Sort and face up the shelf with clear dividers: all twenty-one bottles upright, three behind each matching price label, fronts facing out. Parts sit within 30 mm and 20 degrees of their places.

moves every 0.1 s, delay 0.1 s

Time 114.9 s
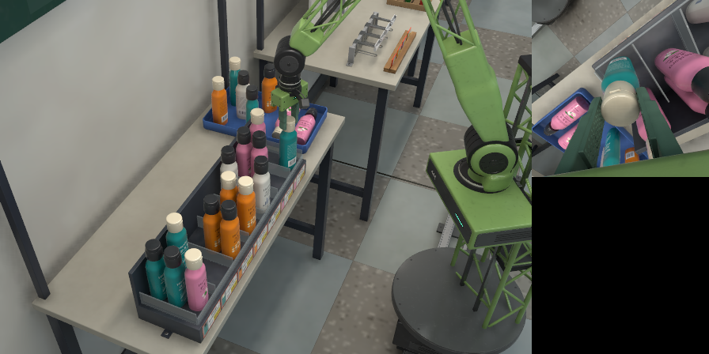C543 R519793622500600500429500429040e594642612

R499454498500501500500
R498446496500505500500
R497445494500508501500
R495446490500513501500
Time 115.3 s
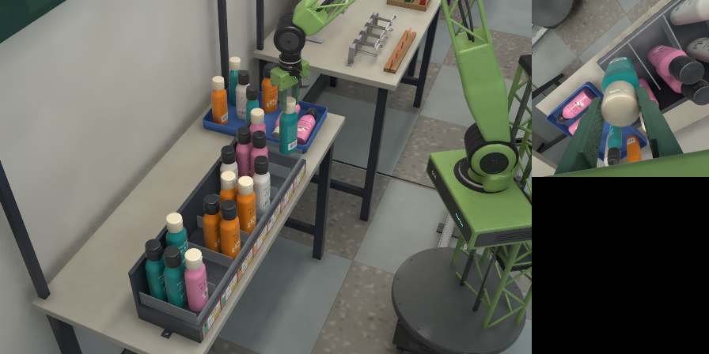C543 R518775620501600500426501433040e604638610

R494446486500517500500
R491449481500521500500
R488453476500525501500
R485458469500527501500
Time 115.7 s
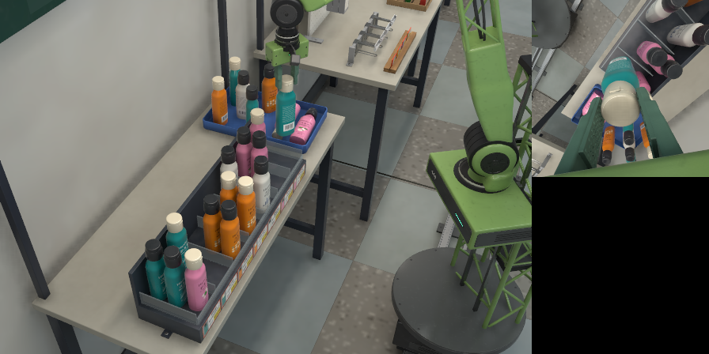C543 R515750612500600500408500460040e617633606

R482467462500528500500
R479480457500528500500
R478490453500528500500
R478496451500529500500
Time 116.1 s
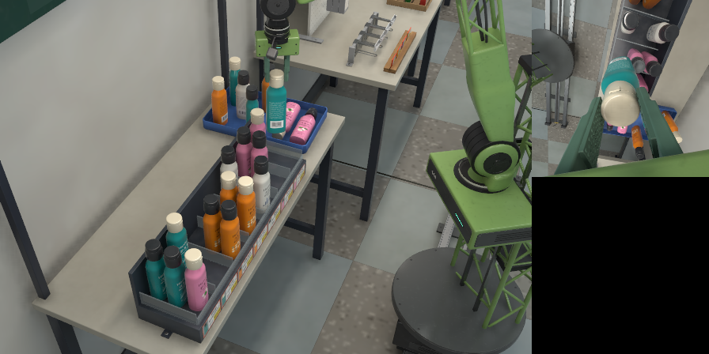C543 R508740597500600500400500496040e616633601

R477499450499529500500
R477500450499529501500
R477500450500529501500
R478500450500529500500
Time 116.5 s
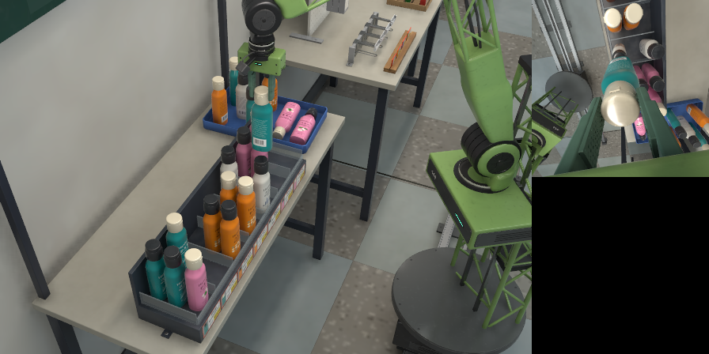C543 R498740575500600500408500538040e607637593

R477500450500529500500
R477500450500529500500
R477499450499529500500
R477499450499528501500
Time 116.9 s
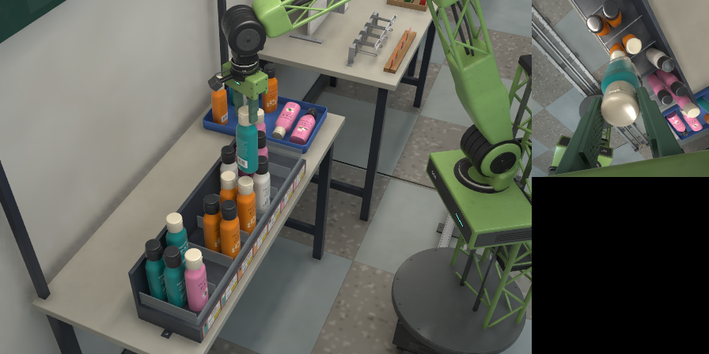C543 R489740553501600501432500574040e596642583

R477499450500528501500
R477499450500529500500
R477501451500529500500
R479502454500527500500
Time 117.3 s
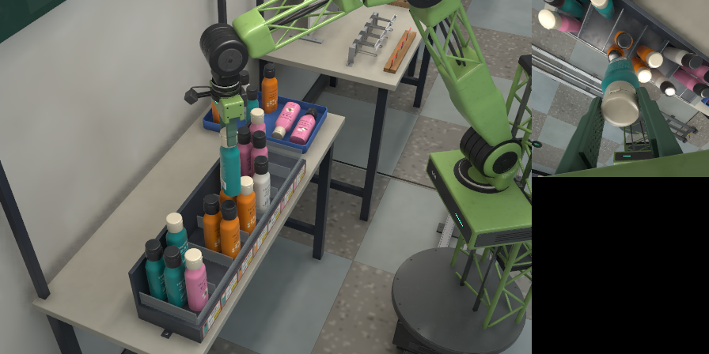C543 R479740531500600500469500595040e586649572

R481506457499526501500
R483521464499526501500
R487535471500526500500
R490546479500524500500
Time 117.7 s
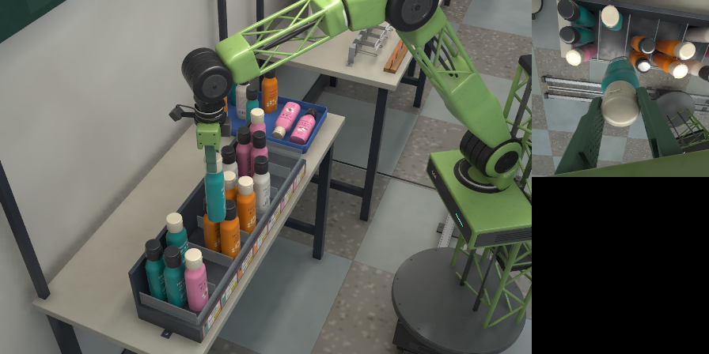C543 R471746514500600500508500600040e576658561

R494551486500521500500
R497553492500516500500
R497555495500512500500
R499554498500508500500
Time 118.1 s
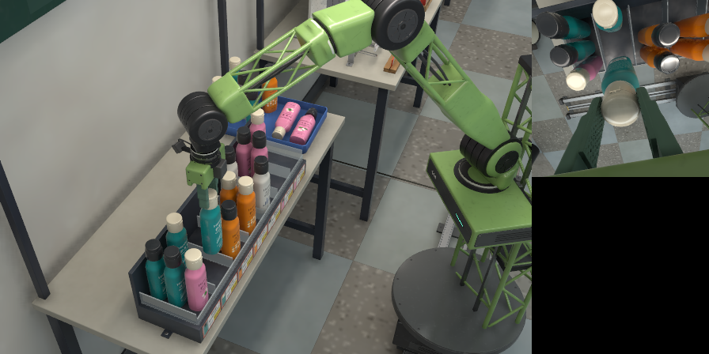C543 R468769508500600500536500593040e568666555

R500551499
R500545500500501499500
R500537500
R501525500
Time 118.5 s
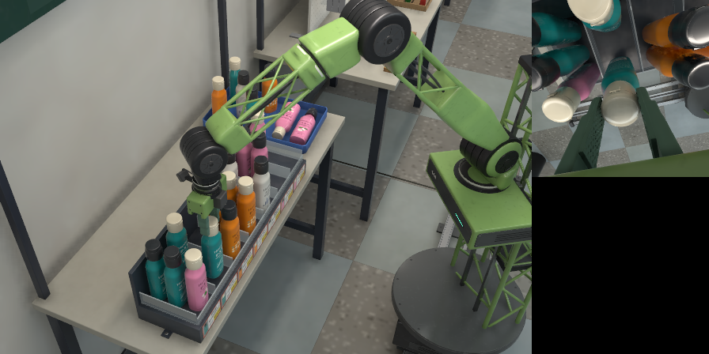C543 R468790507500600500541500591040e561673551

R501514500
R500505501
hold
hold
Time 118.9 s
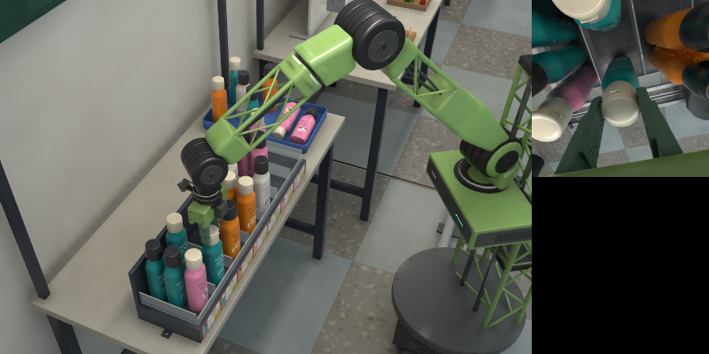C543 R468796507500600500541500591040e559675550

hold
R501500500500500500519
hold
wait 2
R500499500
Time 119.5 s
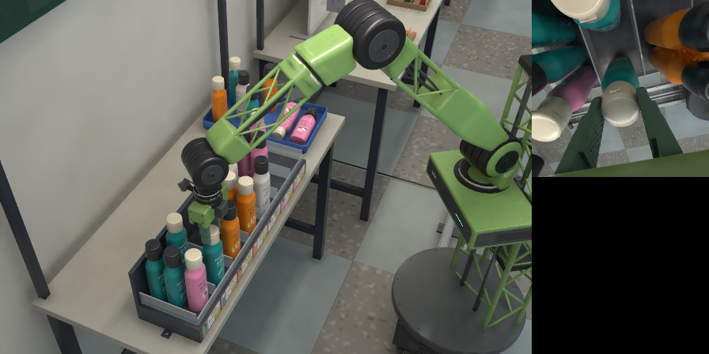C543 R468796507500600500541500591040e559675550

hold
hold
hold
hold
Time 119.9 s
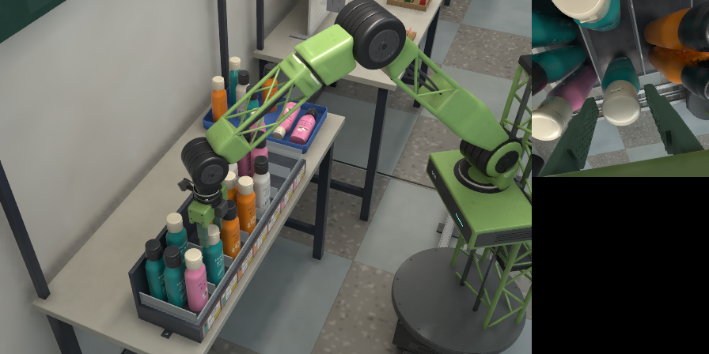C543 R468796507500600500541500591059e559675550

hold
R500494500
R500487500
R500478500500499501500
R499474499500498500500
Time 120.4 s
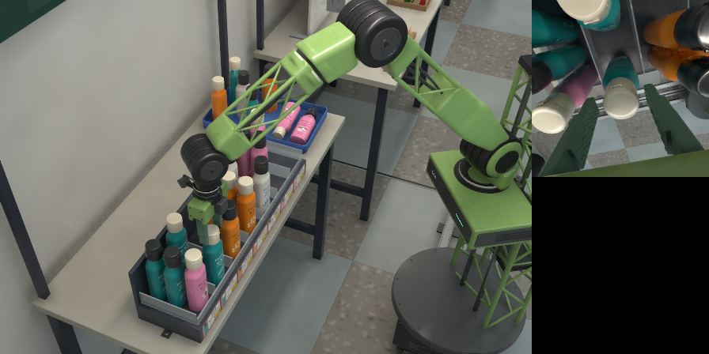C543 R468792507500600500541500591059e560674551

R497475492500497500500
R493482484500497500500
R487489472500496500500
R483495465500496500500
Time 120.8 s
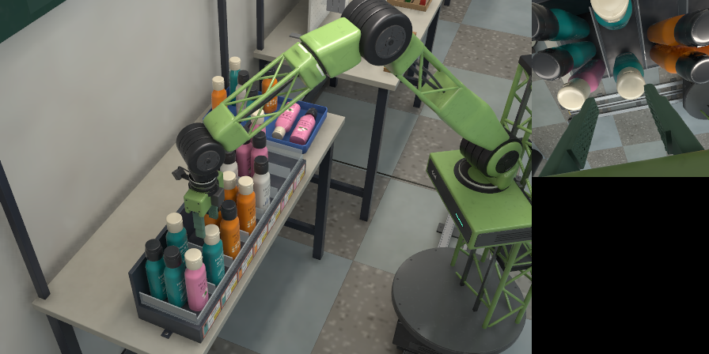C543 R465782501500600500536500593059e561674548

R485501465500496500500
R488503472
R492503482
R495504489500499500500
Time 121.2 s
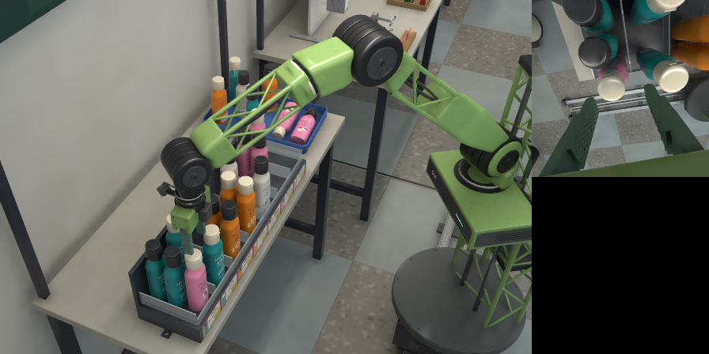C543 R460783489500600500533500594059e557681542

R498502495
hold
hold
R500500501
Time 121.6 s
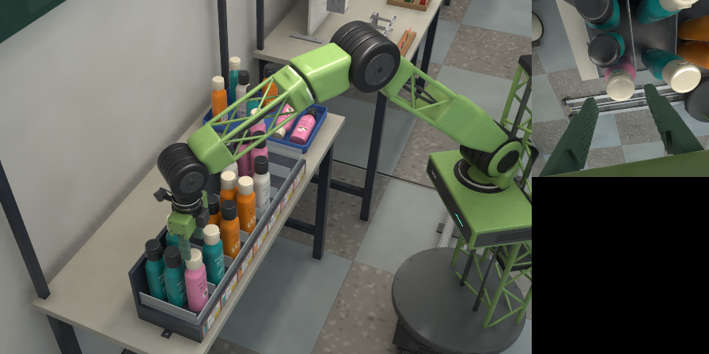C543 R460784487500600500532500595059e555684540

hold
hold
R500506500
R499514500
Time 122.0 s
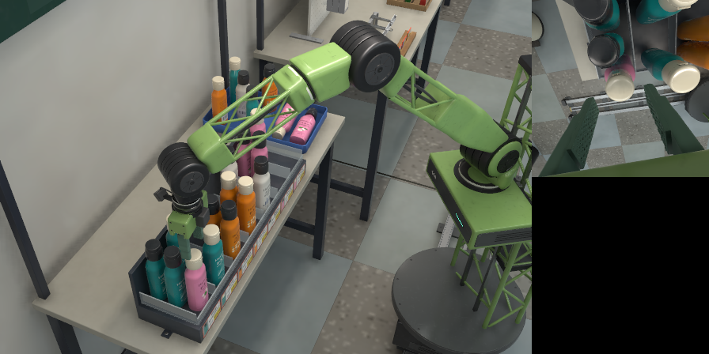C543 R459784487500600500532500595059e555683540

R499523500
R500527500
R500523500
R500515500
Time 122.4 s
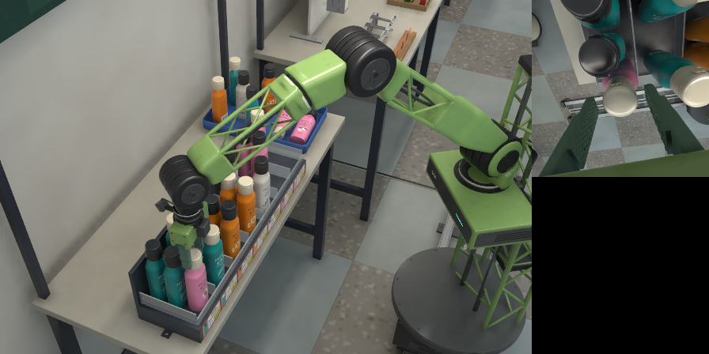C543 R459794487500600500532500595059e553686539

hold
hold
R500500500500500500472
hold
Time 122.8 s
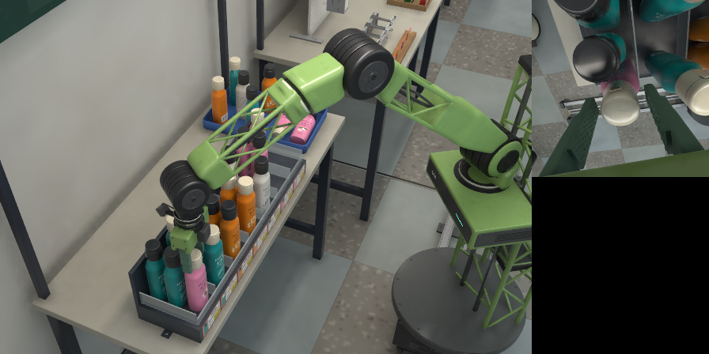C543 R459796487500600500532500595059e552687538

hold
hold
hold
hold
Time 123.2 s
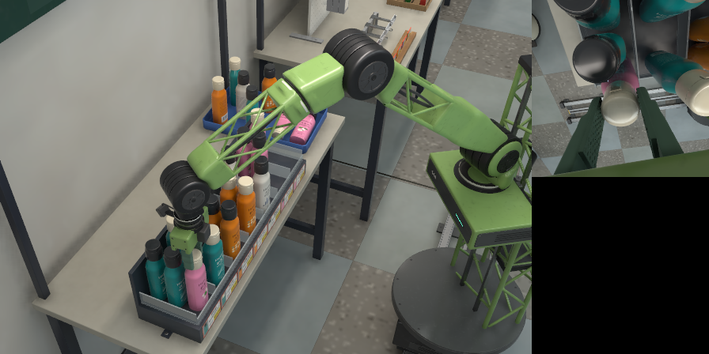C543 R459796487500600500532500595040e552687538

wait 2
R500492500
R500482500
R501465501
R501452501
R501444502
